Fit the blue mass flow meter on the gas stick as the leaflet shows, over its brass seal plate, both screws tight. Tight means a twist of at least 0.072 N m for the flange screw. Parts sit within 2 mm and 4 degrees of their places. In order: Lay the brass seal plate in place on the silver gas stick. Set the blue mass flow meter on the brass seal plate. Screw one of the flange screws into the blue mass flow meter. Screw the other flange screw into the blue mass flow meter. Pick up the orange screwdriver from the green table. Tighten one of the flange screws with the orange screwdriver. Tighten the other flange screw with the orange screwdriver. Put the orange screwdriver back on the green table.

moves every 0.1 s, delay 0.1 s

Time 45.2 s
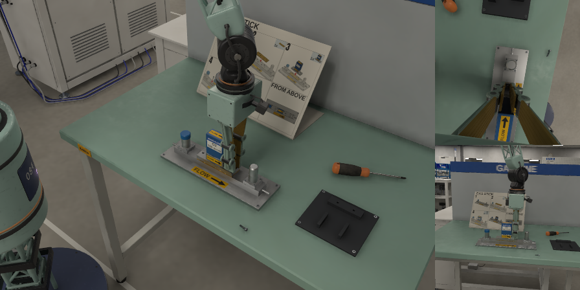C540 R509686461500600500439500421014e456496460

R500493498500500500506
R498487494
R494488482500502500500
R492496471500503501500
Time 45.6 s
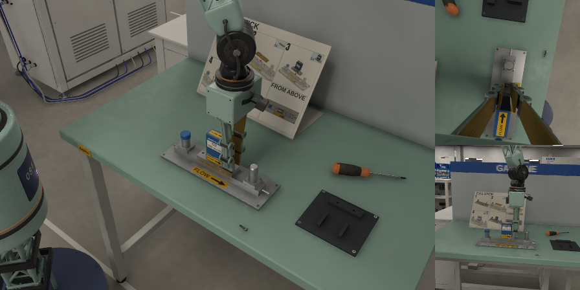C540 R508682457500600500438500422020e453493458

R491502462500504501500
R491504458500506500500
R497505452500506500500
R505506447499506500500
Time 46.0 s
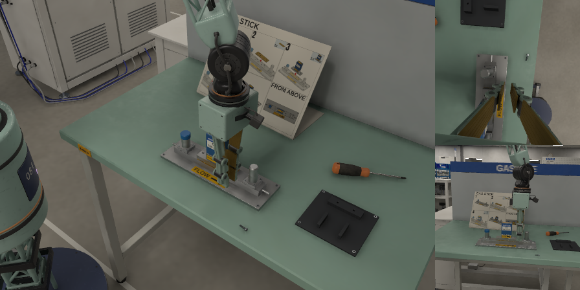C540 R504683442500600501433501426020e452493449

R518507448499507501500
R526507452499507501500
R529508459498506500500
R525508468498505499500
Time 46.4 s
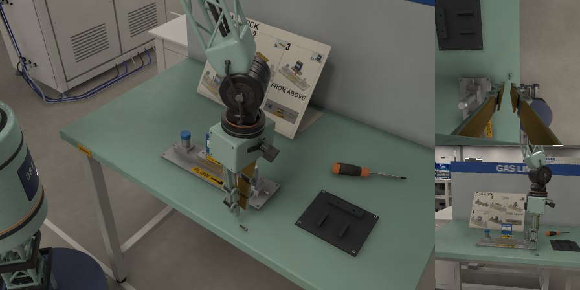C540 R513686420499600502426501433020e455498433

R516509482
R507511492
R502508499
R501503500498500499500
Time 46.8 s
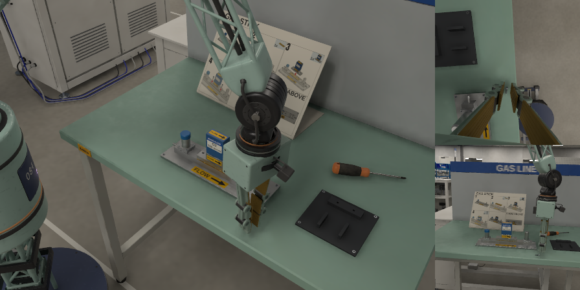C540 R518690413499600502424500435020e459504427

hold
hold
R500501500
hold
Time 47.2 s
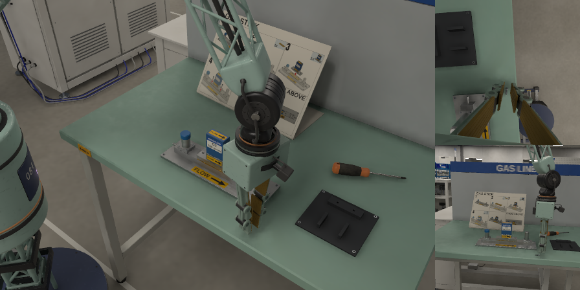C540 R518691413500600500424500435020e460505428

hold
hold
R500506500
R500511500
R500513500
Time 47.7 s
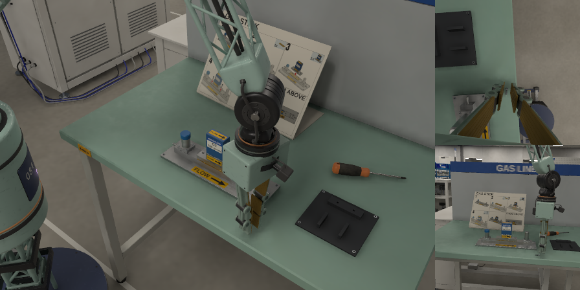C540 R518691413500600500424500435020e460505428

R500511501
R500509500
R500507500
R500504500
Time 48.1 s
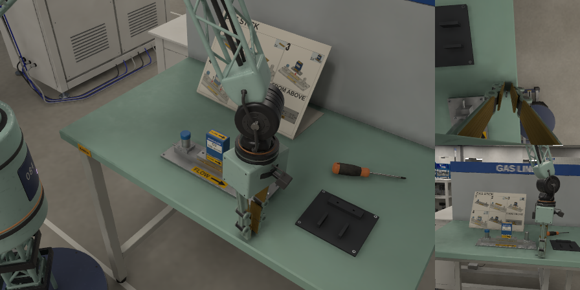C540 R518697413500600500424500435020e464509427

hold
hold
R500501500500500500490
R500501500500500500490
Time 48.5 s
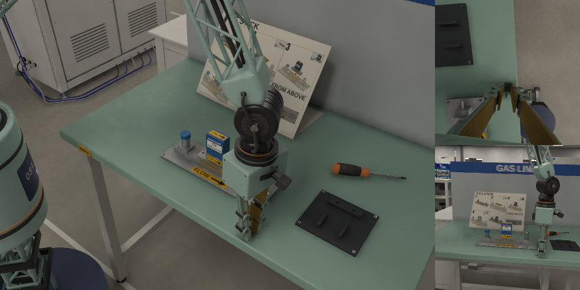C540 R518697413500600500424500435020e464509427

R500501500500500500491
R500500500500500500491
hold
hold
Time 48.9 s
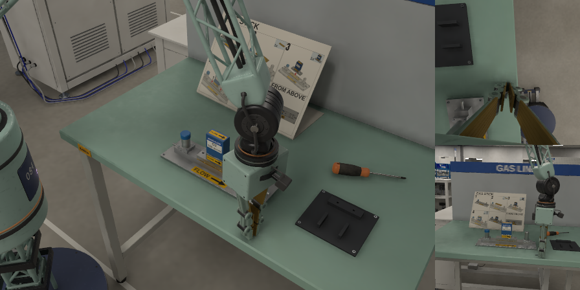C540 R518698413500600500424500435008e464509427

hold
hold
R499491500
R500481500500498500500
R500468500500486500500
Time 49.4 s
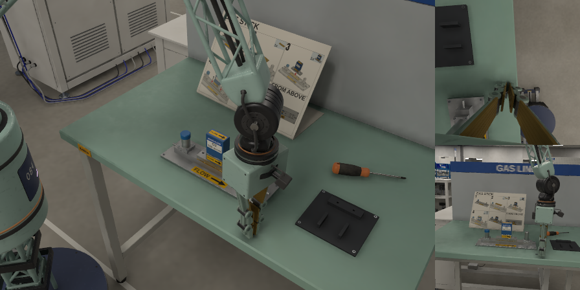C540 R518693413500600500425500434007e461506428

R500460500500473500500
R499454500500467500500
R500453501499464500500
R498454505499463500500
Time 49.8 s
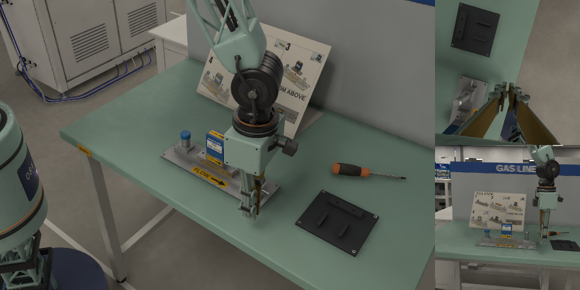C540 R518677413502600499456500410007e453497430

R495456510500463500500
R489464521500463500500
R484475532501463500500
R481487540501462500500
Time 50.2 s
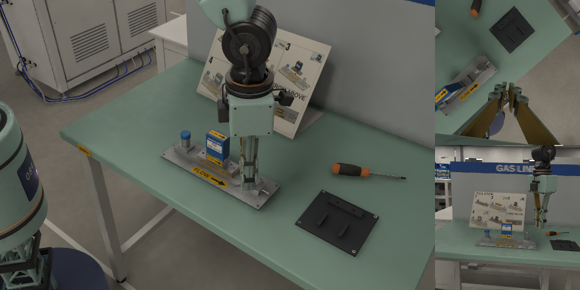C540 R514659422504600500518499402007e438482438

R479495542501462500500
R478500544502463500500
R478501544502463501500
R477501543502463501500
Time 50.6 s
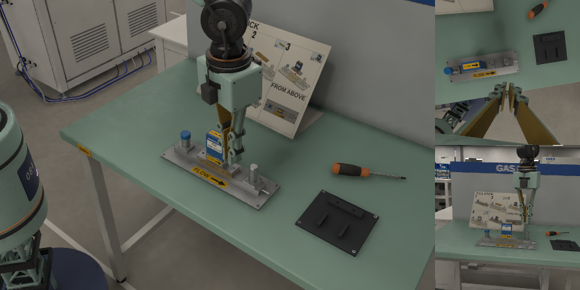C540 R506657438505600502563498423007e433478445

R478501544503462501500
R477500544503462501500
R478501544503463501500
R478502544503463501500
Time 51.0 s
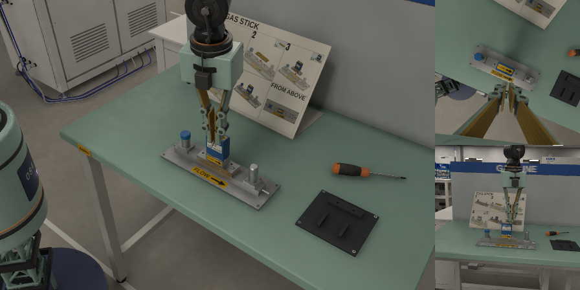C540 R496657457503600505595499469007e429475454

R478503543503463501500
R480512539503464502500
R483522533503465502500
R489532522503466502500
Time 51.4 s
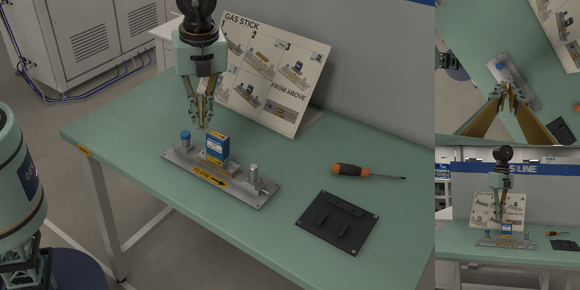C540 R487661475499600506597500524007e428474464

R493537513503468501500
R498540505503470501500
R499537501502472501500
R500528500501479500500
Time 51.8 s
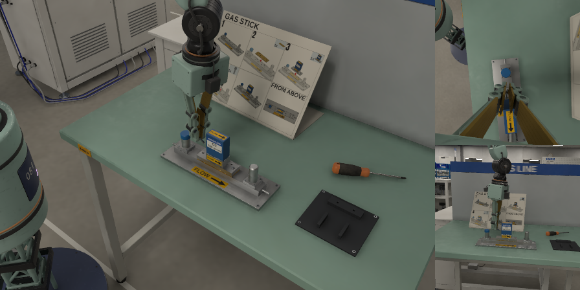C540 R485677480492599507575501567007e441483469

R500518500500486499500
R502511498500493499500
R505507496
R505501496
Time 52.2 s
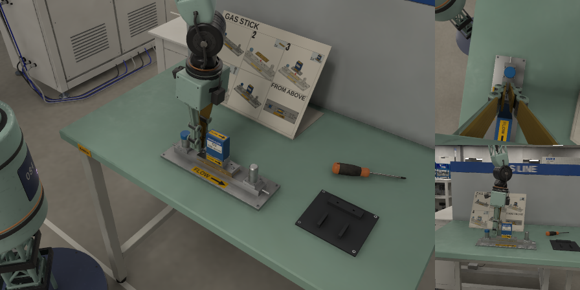C540 R485684479491599506561500579007e449490470

R503496498
R502494499499500499500
R502495499498500498500
R502495498497500497500
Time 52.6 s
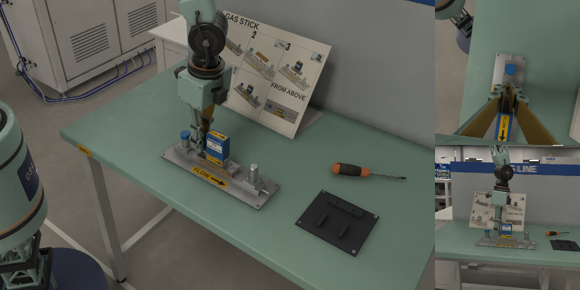C540 R487683478492599506561500579007e449490469

R503493498497500496500
R504494497496500495500
R504496497495500494500
R505497497495500494500
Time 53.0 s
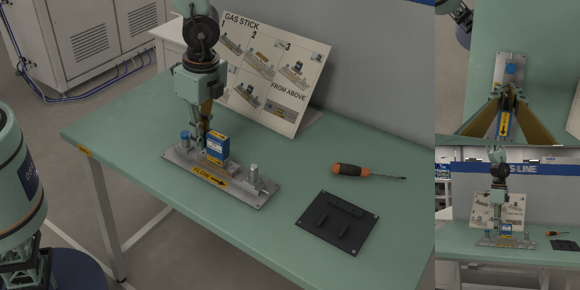C540 R487681477498600502561500579008e445487471

R505497497495500494500
R504498497495500494500
R504499498495500494500
hold
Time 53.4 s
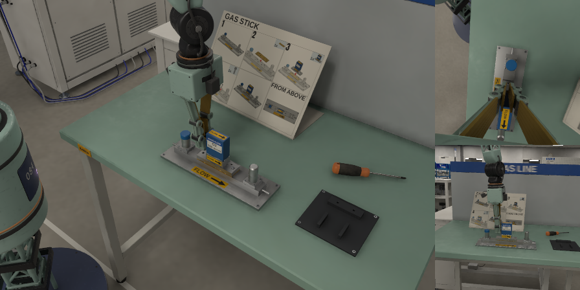C540 R489680476507600495561500579008e443485474

R501500501
R498500502500500501500
R495501503502500503500
R492502505503500505500
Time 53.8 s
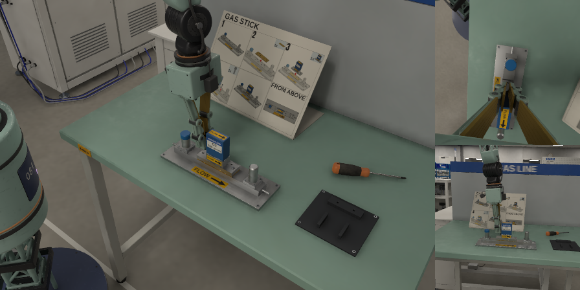C540 R488680477507600494561500579007e442485475

R491502507505500506500
R492502507504500505500
R495501504503500503500
R497501502502500502500
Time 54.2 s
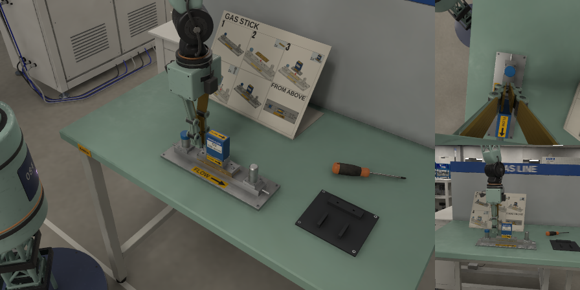C540 R485681479501600499561501579007e443486474

hold
hold
hold
hold
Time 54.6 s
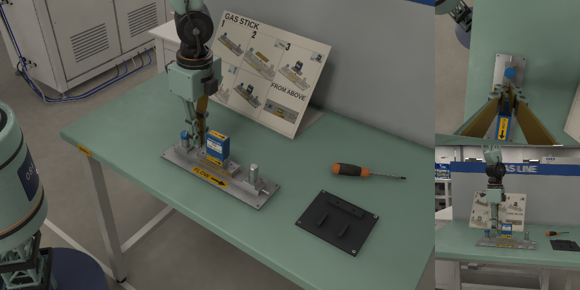C540 R485681480500600500561500579007e443486474

R501500500
R502501499
R504502497
R503503498
R501504499
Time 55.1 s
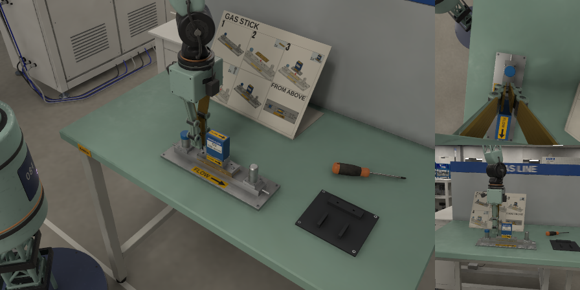C540 R486682479500600500561500579007e445487473

R500504500
R500504499
R500504499
R501505499
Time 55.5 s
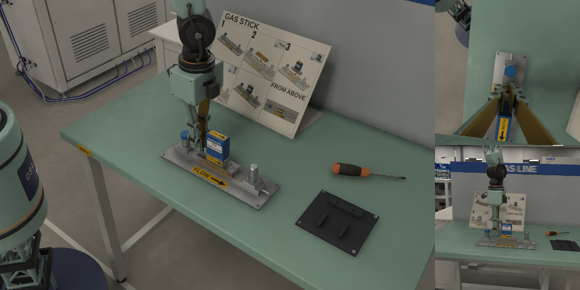C540 R486683479500600500561500579007e446488473

R501505499
R501505499
R501505499
R501505500
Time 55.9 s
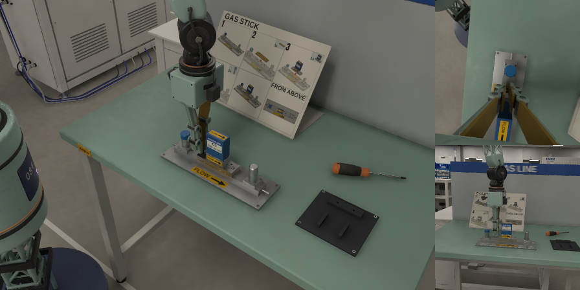C540 R486685479500600500561500579007e447489473

hold
hold
R500500500
hold
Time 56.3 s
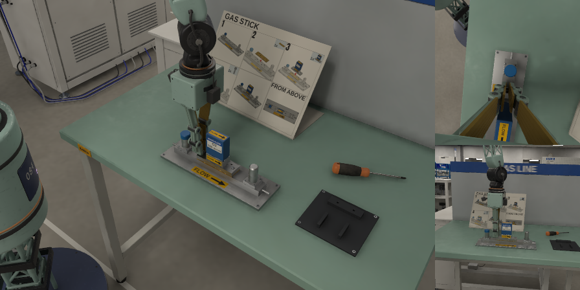C540 R486686478500600500561500579007e449490474

hold
hold
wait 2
R500500500500500500510
R500500500500500500506
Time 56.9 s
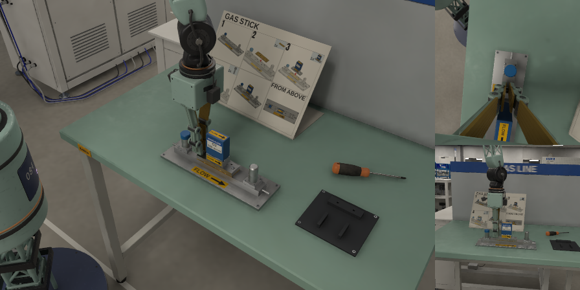C540 R486686478500600500561500579007e449490474

hold
hold
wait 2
R497499498501500500500
R496499495
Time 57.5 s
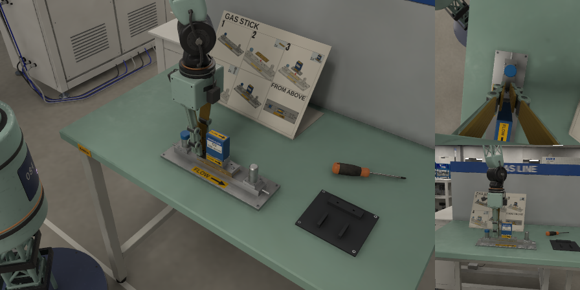C540 R486686478500600500561500579014e448490473

R503499490
R511500488500500500500
R513500495
R509500505
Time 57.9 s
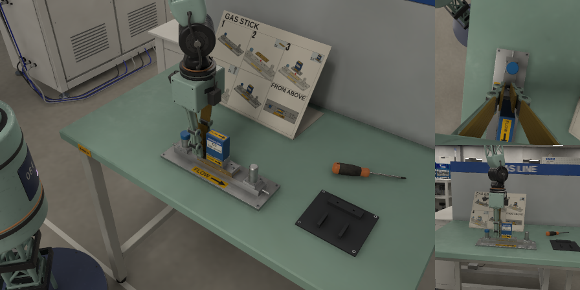C540 R488686476500600502561499579014e449490470

R498500512
R489500513
R487500506
R491500495
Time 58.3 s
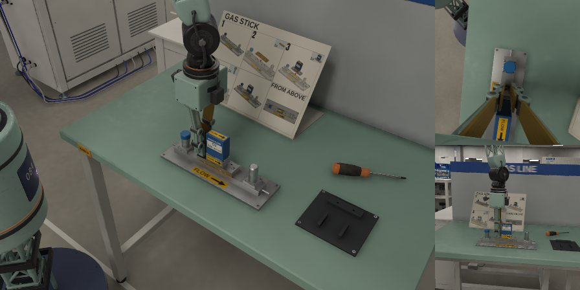C540 R487686478500600500561500579015e449490473

R502500487
R512500487
R513500495
R509500506
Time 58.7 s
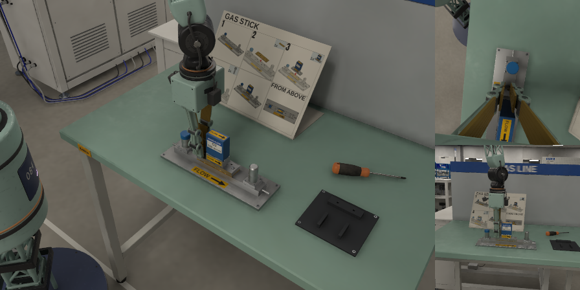C540 R488686476501600501561499579015e449490471

R498500513
R488500513
R487500505
R491499495
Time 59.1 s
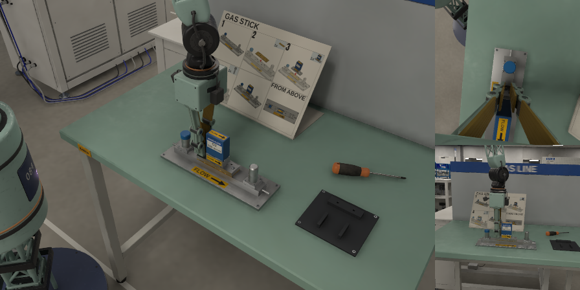C540 R487686478500600501561500579015e449490473

R502499487
R511500487
R513500495
R509500506
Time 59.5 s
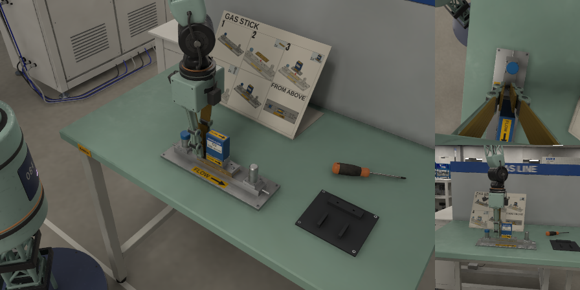C540 R489686476500600501561499579014e449490471

R498500513
R488501513
R487501505
R491501495
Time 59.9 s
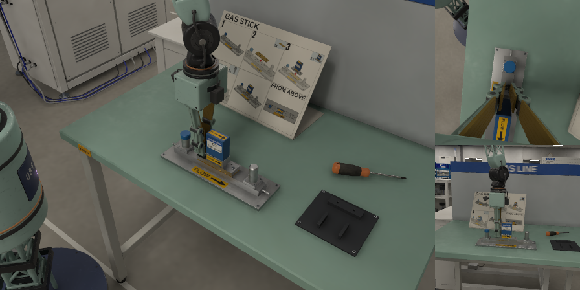C540 R487686479500600500561500579014e448490474

R501501488
R511500488
R513500495
R509501505
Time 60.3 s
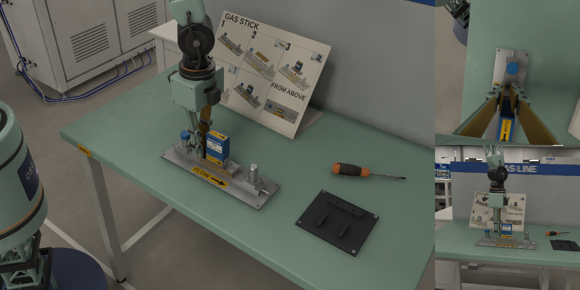C540 R488686476501600501561499579015e449490471

R498501513
R489500513
R487501505
R491501494
